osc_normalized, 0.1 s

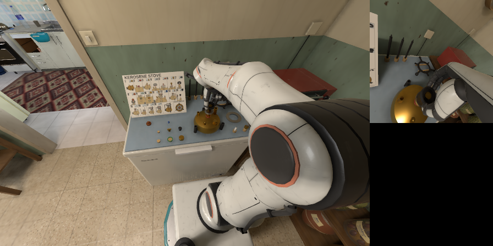R 559 -90 211, 0 0 -100, 64 -76 0, 52, tips 21 28 177, 34 101 178, 9 101 178, -14 60 79, -31 59 72. Base. Head -8 50. Camera 17 145 708, 64 -9 -77, -14 -99 0

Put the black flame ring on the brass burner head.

[0.000, 0.000, 0.000, 0.000, 0.000, 0.000, 0.20, -0.001, -0.012, 0.002, 0.001, 0.009, 0.001, 0.000, 0.009, 0.003, 0.000, 0.000, 0.000, 0.000, 0.000, 0.000, 0.000, 0.000, 0.000, 0.000, 0.000]
